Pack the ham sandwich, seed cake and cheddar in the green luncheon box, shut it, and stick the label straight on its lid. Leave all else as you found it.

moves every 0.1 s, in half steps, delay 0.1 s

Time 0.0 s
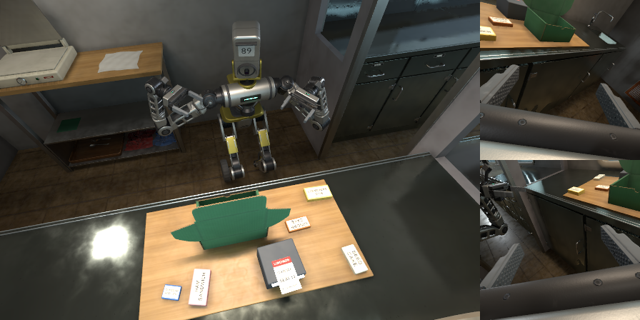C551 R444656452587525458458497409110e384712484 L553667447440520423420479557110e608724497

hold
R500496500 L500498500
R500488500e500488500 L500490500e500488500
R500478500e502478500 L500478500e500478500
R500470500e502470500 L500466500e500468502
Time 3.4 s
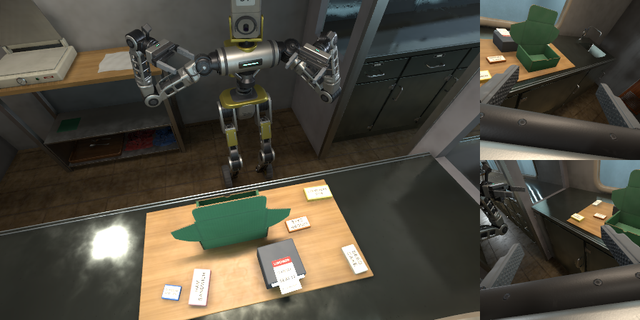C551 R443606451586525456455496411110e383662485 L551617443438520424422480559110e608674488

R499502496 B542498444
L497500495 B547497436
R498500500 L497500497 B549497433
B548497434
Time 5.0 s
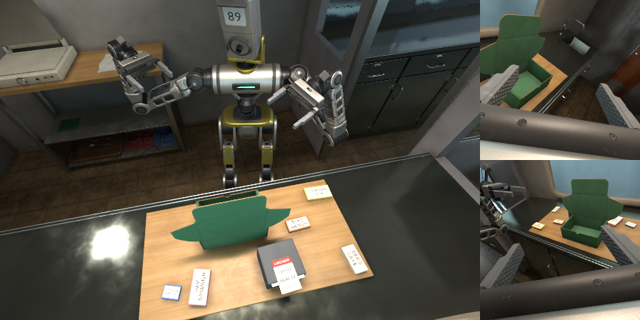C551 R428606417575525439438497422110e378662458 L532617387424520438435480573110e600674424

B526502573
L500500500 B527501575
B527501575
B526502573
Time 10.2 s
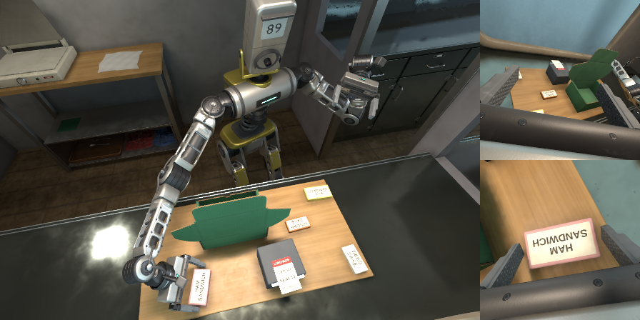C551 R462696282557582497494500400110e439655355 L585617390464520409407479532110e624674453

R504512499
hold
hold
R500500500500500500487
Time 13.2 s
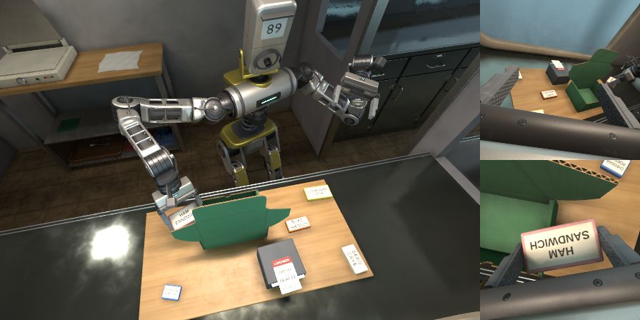C551 R455668326519592467414499449098e400617400 L585617390464520409407479532110e624674453

R579520497484530492500
R577522488484530492500
R574522484483528494500
R560518484483524494500
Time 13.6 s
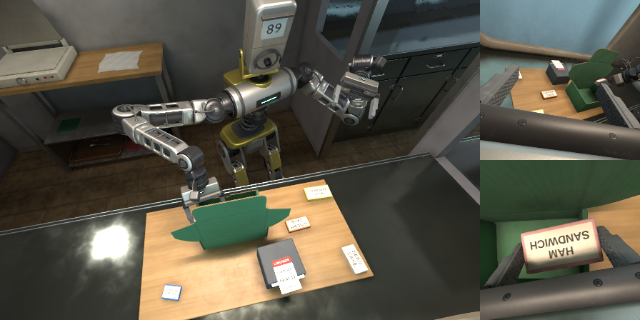C551 R473673325515586452405499470098e403628386 L585617390464520409407479532110e624674453

R543512486487518495500
R523504491492510498500
R509500496498504500500
hold
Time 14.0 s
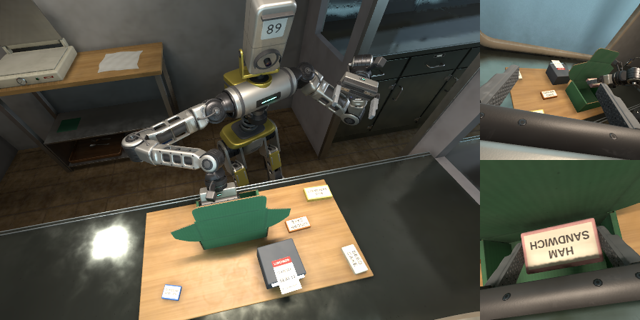C551 R481675323511582444402500481098e407640378 L585617390464520409407479532110e624674453

hold
R500528502
R500556500
R500572500
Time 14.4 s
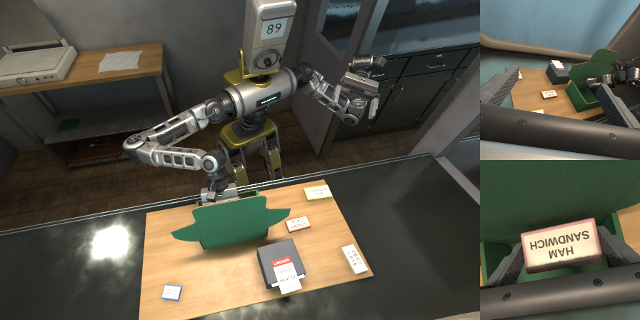C551 R481679323511582444402500481098e407641378 L585617390464520409407479532110e624674453

R500578500
R500568502
R500552502
R500534500
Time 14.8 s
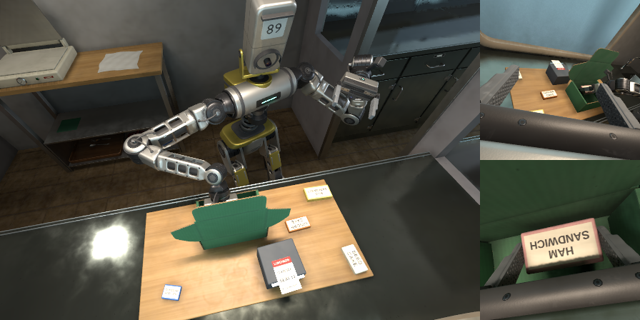C551 R481693323511582444402500481098e407642378 L585617390464520409407479532110e624674453

R500520500500500500512
hold
hold
R500500500
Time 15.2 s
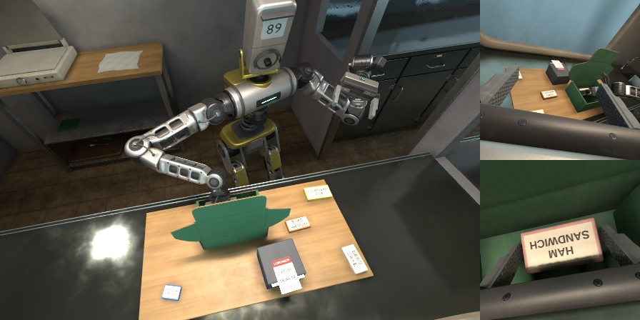C551 R481698323511582444402500481110e408644378 L585617390464520409407479532110e624674453

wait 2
R500474500
R500444500
R500422500
R498412500
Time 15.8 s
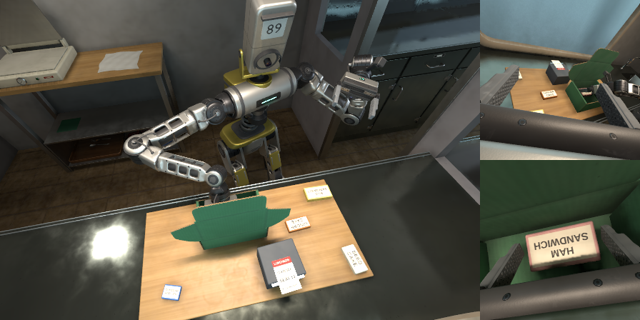C551 R481692323511582444402500481110e407642379 L585617390464520409407479532110e624674453

R491408504502496500500
R478412507504492501497
R451426508508486502500e470408563
R428440507510482500496e466392595
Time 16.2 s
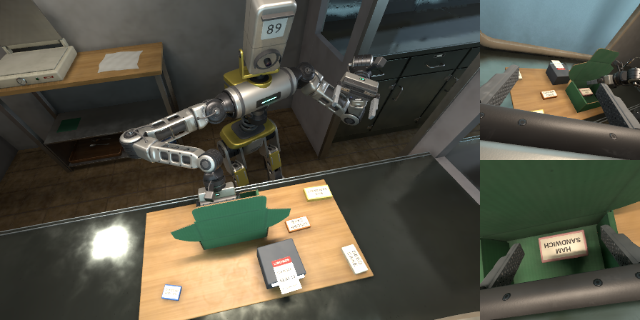C551 R477671324513583446403500476107e403629386 L585617390464520409407479532110e624674453

R413452501507480498500e474412605
R409464492505480497496e480452590
R406476479500480498500
R407488468499480498496
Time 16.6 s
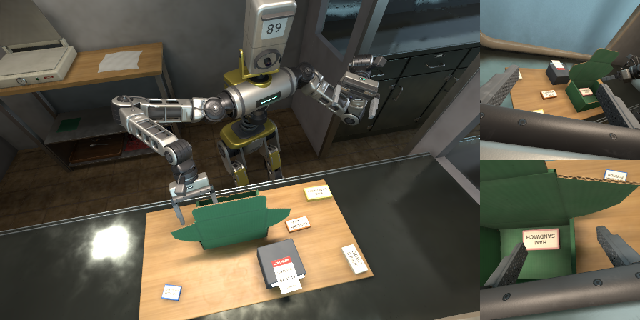C551 R460662323520585452407502464099e399617402 L585617390464520409408479532110e624674453

R409498461496478499500
R415508454494476499496
R421518445491476496500
R429526437489474495496
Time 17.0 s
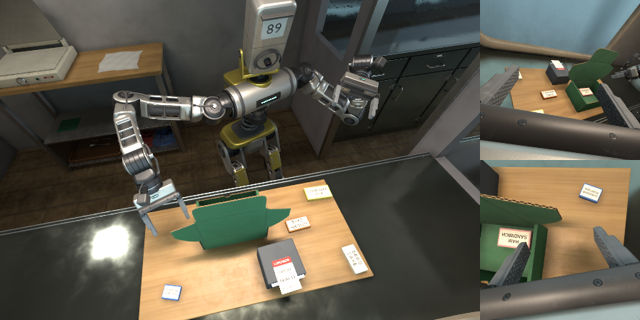C551 R438661313532583454415503448091e397621406 L585617390464520409408479532110e624674453

R443536430487472493500
R461544426487470493500
R480548425487470493500
R498552427487468493500
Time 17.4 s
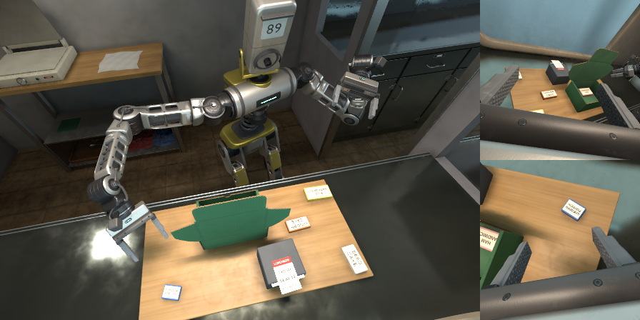C551 R427669298547576455428503430087e400631392 L585617390464520409407479532110e624674453

R517554432488468491500
R530552437488470491500
R533542451491476494500
R529530466495482497500
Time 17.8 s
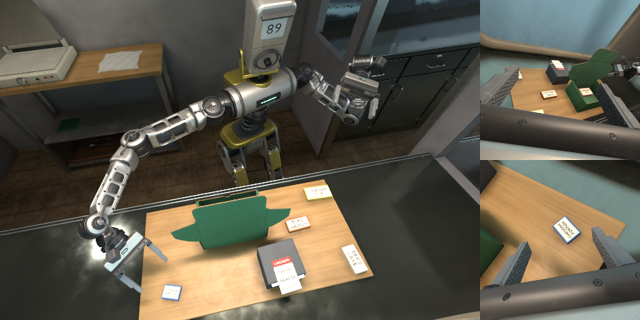C551 R431679285561569461445501416087e408639378 L585617390464520409407479532110e624674453

R515514483497490497500
R503504495
hold
hold
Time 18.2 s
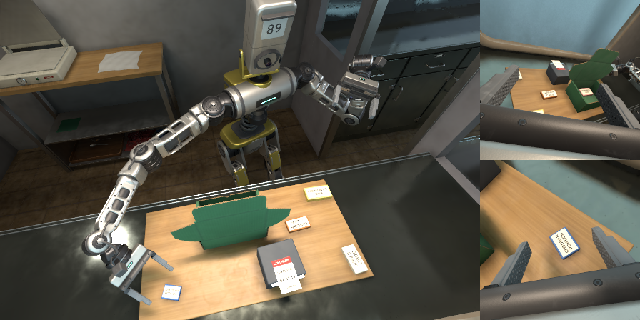C551 R435683280566567465453500412087e415644370 L585617390464520409407479532110e624674453

hold
hold
R505520497
R514538493
R519546490
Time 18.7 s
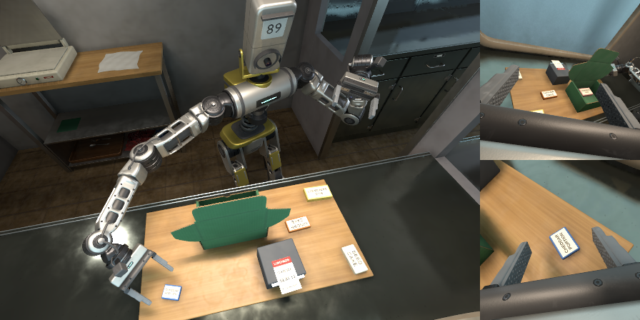C551 R436686280566567465453500412087e415645369 L585617390464520409407479532110e624674453

R517546490500500500493
R514538493
R510528494500500502493
R508522494
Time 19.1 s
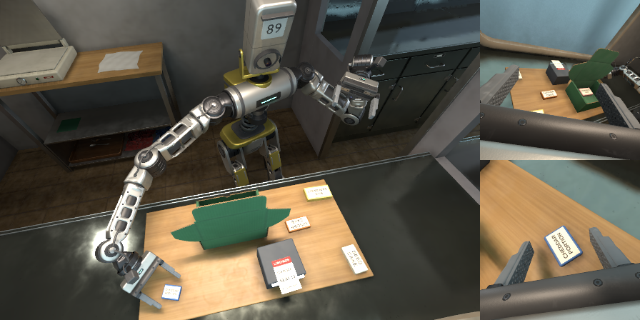C551 R439695278566567465453500412074e418649367 L585617390464520409407479532110e624674453

R507520496500500500500
R505512497
hold
hold
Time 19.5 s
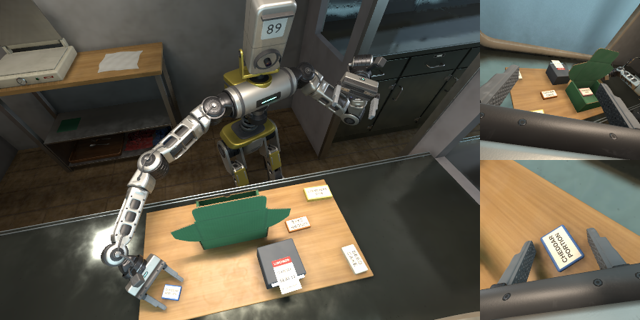C551 R441699277566567465453500412074e420650366 L585617390464520409407479532110e624674453

R500500500500500500464
hold
hold
hold
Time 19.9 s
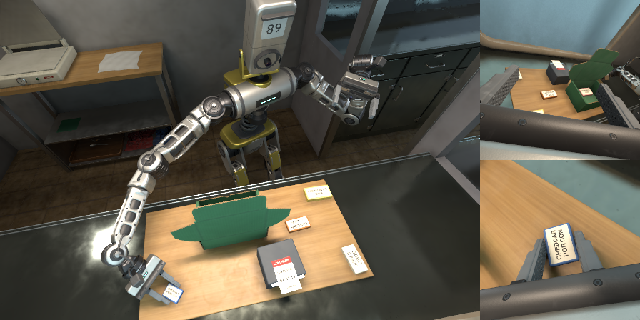C551 R441699277566567465453500412040e420650366 L585617390464520409407479532110e624674453

hold
hold
R495478505
R491456512
R488446538502492507500
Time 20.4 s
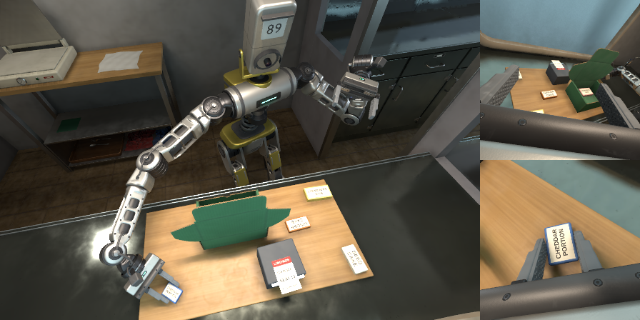C551 R440694278566567465453500412040e417648368 L585617390464520409407479532110e624674453

R490452565505484512500
R493456585505480512500
R497458594504480507500
R507458597503480505500
